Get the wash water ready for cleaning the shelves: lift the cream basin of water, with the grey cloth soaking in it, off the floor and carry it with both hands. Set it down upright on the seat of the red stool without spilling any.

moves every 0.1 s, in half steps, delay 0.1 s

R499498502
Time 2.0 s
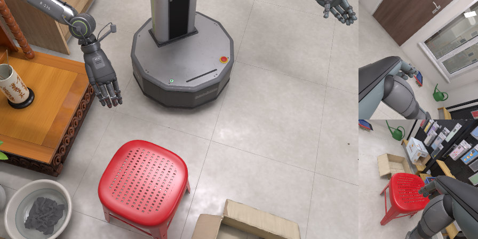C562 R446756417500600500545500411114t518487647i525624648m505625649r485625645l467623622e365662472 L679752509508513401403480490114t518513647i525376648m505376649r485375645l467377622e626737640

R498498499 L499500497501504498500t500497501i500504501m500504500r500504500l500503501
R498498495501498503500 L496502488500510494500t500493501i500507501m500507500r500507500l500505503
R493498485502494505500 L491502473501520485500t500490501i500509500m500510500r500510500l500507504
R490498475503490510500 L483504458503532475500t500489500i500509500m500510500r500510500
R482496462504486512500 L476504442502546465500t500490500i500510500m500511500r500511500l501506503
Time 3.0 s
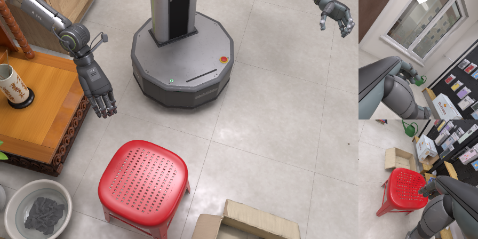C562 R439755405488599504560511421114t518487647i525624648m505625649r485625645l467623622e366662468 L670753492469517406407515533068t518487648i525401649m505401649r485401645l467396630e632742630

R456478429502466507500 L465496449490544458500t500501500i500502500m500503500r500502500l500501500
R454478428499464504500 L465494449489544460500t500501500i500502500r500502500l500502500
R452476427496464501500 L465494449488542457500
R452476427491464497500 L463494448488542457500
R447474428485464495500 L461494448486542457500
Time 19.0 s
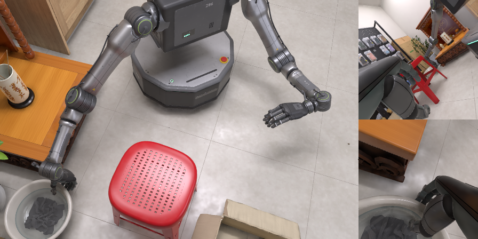C562 R365900362469583453542556571038t518528648i525585649m505584649r485585645l467588630e401813438 L622845432442577473577563513063t518485648i525404649m505404649r485404645l467402630e643838519

Rt500504500i500495500m500495500r500495500l500495500
Rt500505500i500495500m500495500r500495500l500495500
Rt500505500i500495500m500495500r500495500l500495500
Rt500505500i500495500m500495500r500495500l500495500
Rt500505500i500495500m500495500r500495500l500495500
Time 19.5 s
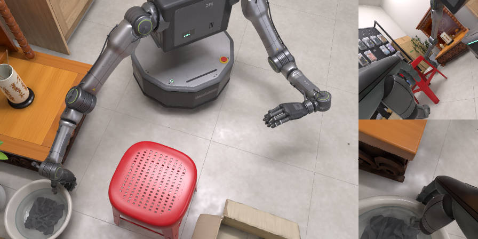C562 R365900362469583453542556571024t518534648i525577649m505576649r485577645l467581630e401813438 L622845432442577473577563513063t518485648i525404649m505404649r485404645l467402630e643838519

Rt500505500i500495500m500495500r500495500l500495500
Rt500505500i500495500m500495500r500495500l500494500
Rt500505500i500495500m500495500r500495500l500494500
Rt500505500i500495500m500495500r500495500l500494500
Rt500505500i500495500m500494500r500495500l500494500
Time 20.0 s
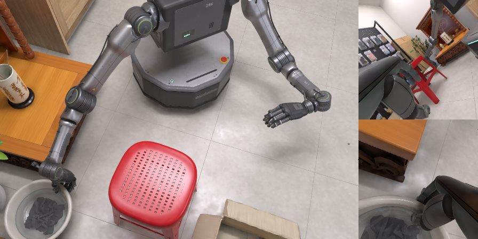C562 R365900362469583453542556571009t518542648i525569649m505568649r485569645l467572630e401813438 L622845432442577473577563513063t518485648i525404649m505404649r485404645l467402630e643838519

Rt500505500i500495500m500494500r500495500l500494500
Ri500494500m500498500r500495500l500494500
Rt500508497i500496498m500497498r500494500l501495500
Rt502524490i499490495m500493496l501496500
Rt504537481i499483491m501489494
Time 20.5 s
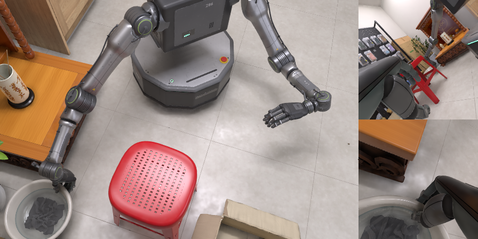C562 R365900362469583453542556571001t518546648i525564649m505565650r485561645l467563630e401813438 L622845432442577473577563513063t518485648i525404649m505404649r485404645l467402630e643838519

Rt505540479i499480491m501487494
Rr501494497
Rt505538480m501487493
hold
hold
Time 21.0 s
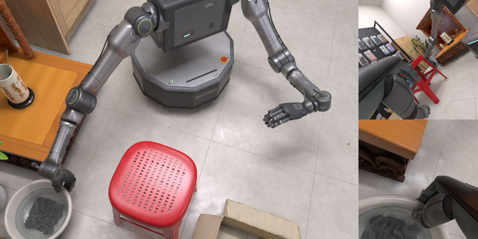C562 R365900362470583453542556571000t518548647i525563649m505564649r485559644l468562630e402813437 L622845432442577473577563513063t518485648i525404649m505404649r485404645l467402630e643838519

R513496500498508499500
R524496498498514499500
R546496491497524501500
R562496486497532501500
R581496482497538501500
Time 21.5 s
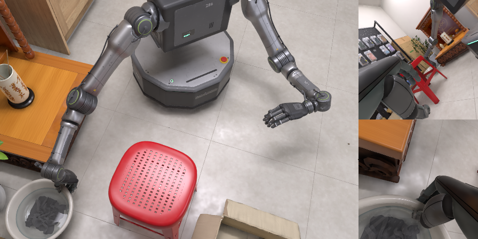C562 R369900362466583456548555568000t519548647i525563649m506564649r485559644l468562630e403814437 L622845432442577473577563513063t518485648i525404649m505404649r485404645l467402630e643838519

R592496480496542501500
R605496480496542501500
R614496484498540499500
R619496494498534499500
R619496507498528499500
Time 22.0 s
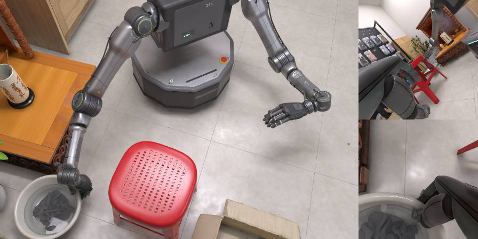C562 R387900359454583468565556551000t519548648i525563649m506564649r486557644l468562630e407818437 L622845432442577473577563513063t518485648i525404649m505404649r485404645l467402630e643838519

R616496525497520501500i499480490r500499499
R612496543
R604496559496502499500
R592494574496494499500
R582494585498488499500
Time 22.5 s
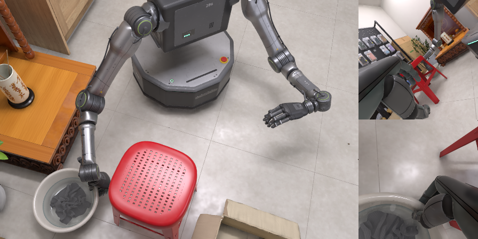C562 R408901365451583472570556544000t518547648i520562648m506563649r485557643l468562630e408827444 L622845432442577473577563514063t518485648i525404649m505404649r485404645l467402630e644838519

R573494592497486501500
R564494600497484501500
R556496605498484499500
R547494611498482499500
R540494614500482500500
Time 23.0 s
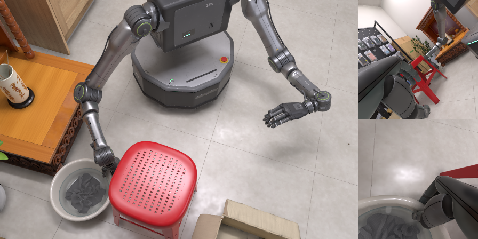C562 R422901384455583467565556552000t517547648i520562648m506564649r485558644l468562630e402834459 L622845432442577473577563513063t518485648i525404649m505404649r485404645l467402630e644838519

R533494614499484502500
R528494616499484502500
R526496618499486502500
R521496618499486502500
R521494618499488502500t506540479r501498499
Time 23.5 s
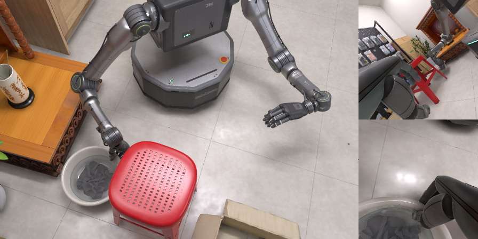C562 R428901406460583461558556560000t517547648i520562648m506564649r485559644l468562630e395837476 L622845432442577473577563513063t518485648i525404649m505404649r485404645l467402630e643838519

R519494619499488502500
R517494619497488501500
R516496621497488501500
R516496621499490502500
R516494621499492502500
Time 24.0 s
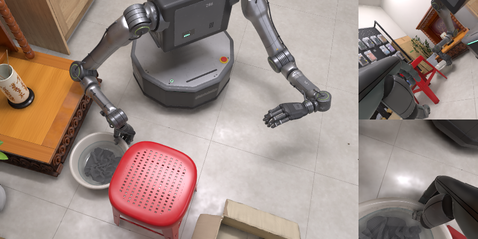C562 R432901432465583456550556566000t517547648i520562648m506564649r486560644l468562630e390839499 L622845432442577473577563513063t518485648i525404649m505404649r485404645l467402630e643838519

R517494619499492502500
R515494618499494502500
R517494619499494502500
R519496618
R522496614
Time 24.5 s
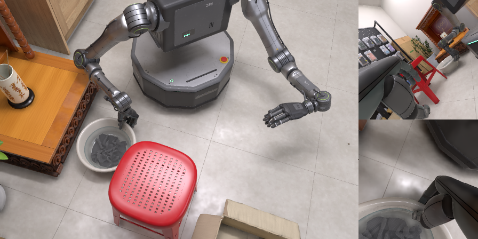C562 R435901453468583455546555569000t517547648i520562648m506564649r486560644l468562630e391841517 L622845432442577473577563513063t518485648i525404649m505404649r485404645l467402630e643838519

R525496607497504503500i503480491r500498499
R530494594497510503500
R537494575499516502500i502482491
R544494550499526502500i500485493
R551496525499534502500
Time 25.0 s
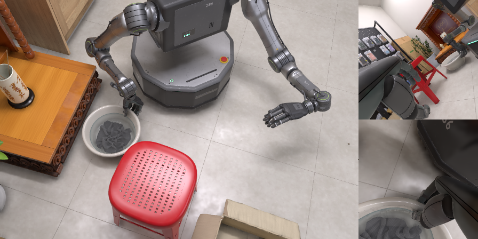C562 R440900471466583456549555567000t518547648i524561648m506564649r485560644l468562630e401844540 L622845432442577473577563513063t518485648i525404649m505404649r485404645l467402630e643838519

R555496501497542503500
R555496484499544504500i499486494
R553496470499546504500
R550496461499546502500
R546496455497546501500
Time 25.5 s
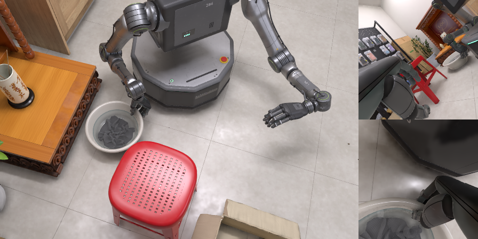C562 R450900470455583468566555551000t518547648i526562648m506565649r485561644l468562630e417854541 L622845432442577473577563513063t518485648i525404649m505404649r485404645l467402630e643838519

R542496454497546503500
R539496452497546503500
R537496450499546502500
R534496448499546502500
R532496448499546504500
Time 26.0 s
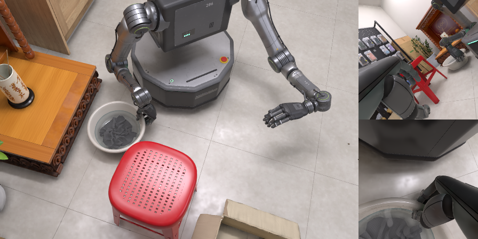C562 R459900461447583483579555528000t518547648i526562648m506565649r485561644l468562630e425861528 L622845432442577473577563513063t518485648i525404649m505404649r485404645l467402630e643838519

R531496450499546504500
R532496448499546504500
R530496447499546502500
R530496445499546502500
R530496445499546502500
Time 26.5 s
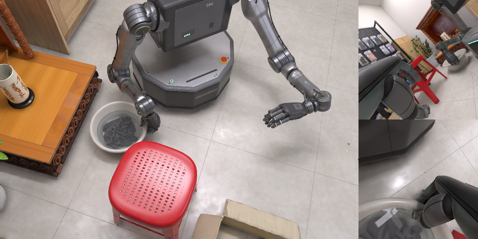C562 R465900451445583501583555502000t518547648i526562648m506565649r485561644l468562630e429864513 L622845432442577473577563513063t518485648i525404649m505404649r485404645l467402630e643838519

R532496448499544504500
R527496454499538504500
R523496466499528502500
R514496478499518502500
hold
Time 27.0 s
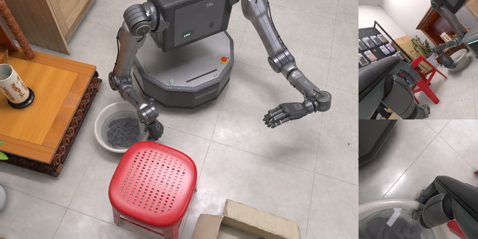C562 R470900443447583515581555480000t518547648i526561648m506565649r485561644l468562630e432865502 L622845432442577473577563513063t518485648i525404649m505404649r485404645l467402630e643838519

hold
hold
hold
R509496493501506503500
R514496484501512503500
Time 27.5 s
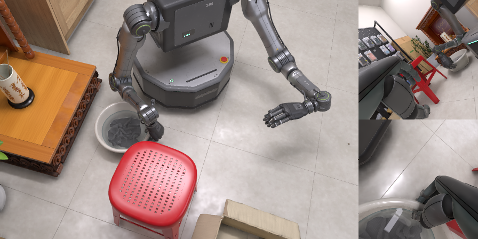C562 R471900442447583516580555478000t518547648i526561648m506565649r485561644l468562630e433865500 L622845432442577473577563513063t518485648i525404649m505404649r485404645l467402630e643838519

R525496471501524503500
R533496461501532503500
R545496452499538502500
R553496449499542502500
R560496445501544503500
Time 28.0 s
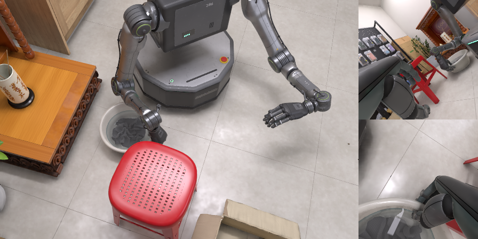C562 R476900435451583526575555463000t518547648i526561648m506565649r485561644l468562630e436865494 L622845432442577473577563513063t518485648i525404649m505404649r485404645l467402630e643838519

R567496445501544503500
R573496445501542503500t506540478i498487494m500486493
R578496448499540502500
R582496449499534502500
R585496452501528503500i499486493
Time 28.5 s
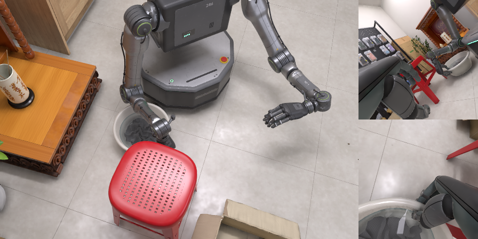C562 R491900425461583540560556443000t518547647i525562648m506565649r485561644l468562630e449866483 L622845432442577473577563513063t518485648i525404649m505404649r485404645l467402630e643838519

R589496453501524503500
R592496457501520503500
R594496457500516500500
R595494460502512501500
R597496461502510501500
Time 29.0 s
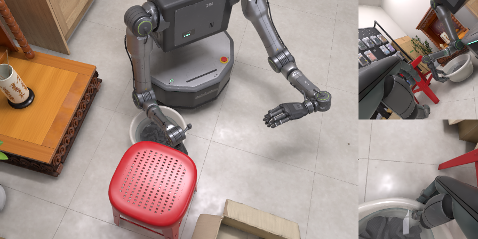C562 R511900415468583545551556434000t518547647i525562648m506565649r485561644l468562630e469864473 L622845432442577473577563513063t518485648i525404649m505404649r485404645l467402630e643838519

R597496461501510503500
R601496462
R601496462500506500500
R602494465500504500500
R604494465
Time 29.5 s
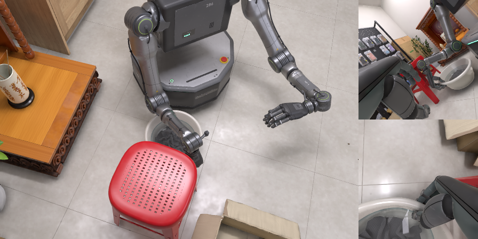C562 R529901408469583547548556432000t518547647i525562648m506565649r485561644l468562630e483861467 L622845432442577473577563513063t518485648i525404649m505404649r485404645l467402630e643838519

R606496466
R608496467502500501500
R607496468502498501500
R606494470502496501500
R606494472500494500500
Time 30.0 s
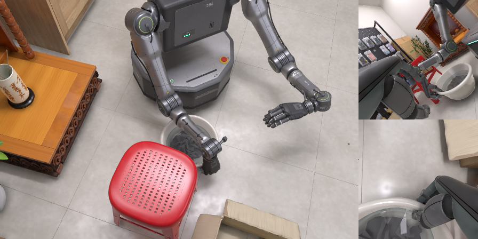C562 R550901401469583547548556432000t518547647i525562648m506565649r485561644l468562630e499852458 L622845432442577473577563513063t518485648i525404649m505404649r485404645l467402630e643838519

R608494473500492500500
R605494474500492500500
R601494475500492500500
R588494479502492501500
R576494483502492501500
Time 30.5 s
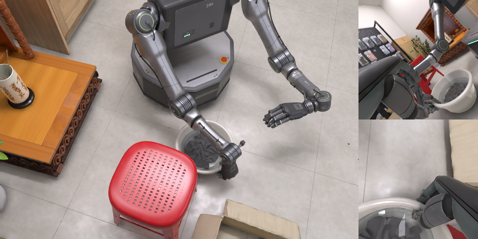C562 R571901395466583545552556435000t518547647i525562648m506565649r485561644l468562630e515839449 L622845432442577473577563513063t518485648i525404649m505404649r485404645l467402630e643838519

R558496487500494500500
R543494492500496500500
R525494496
hold
Rt507540479i499486494m499485493r501497499
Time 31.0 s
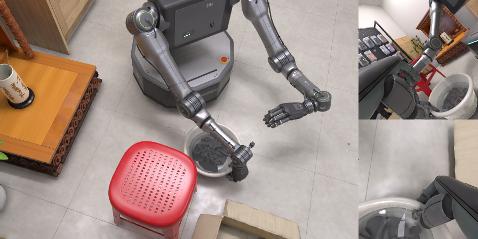C562 R581901393464583543555556438000t518548647i525562648m506565649r485560644l468562630e524828443 L622845432442577473577563513063t518485648i525404649m505404649r485404645l467402630e643838519

hold
Rm500486494
Rm502490496
R499498502500500500500
hold
